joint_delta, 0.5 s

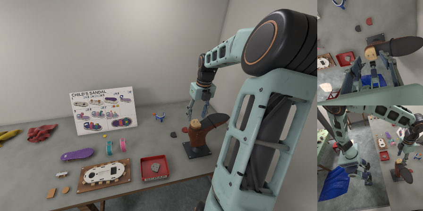R joints 44 26 27 96 -13 61 -12, 489 -190 297, 0 0 -100, 0 -100 0, 68. Torso joints 412. Base. Camera 4 116 782, 77 -17 -61, -22 -98 0

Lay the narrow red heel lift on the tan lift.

R443606480342472557516500 B500500500
